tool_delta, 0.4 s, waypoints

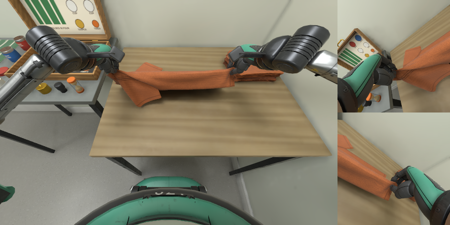R 229 311 366, 1 98 20, 0 -20 98, 0, tips 17 47 121, 23 59 126, 3 55 124, -12 51 122, -27 53 109. L -195 309 364, -1 98 21, 0 21 -98, 0, tips 16 -53 118, 21 -63 126, 3 -53 123, -12 -53 122, -27 -55 109. Base. Head 0 50. Camera 471, 0 85 53, 100 0 0

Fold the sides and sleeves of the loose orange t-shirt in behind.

R500501498500500500500t504532479i496474488m501490495r500500500l500500500 L500499498500500500500t505476483i499528488m501508496r500500500l500500500 B500500500
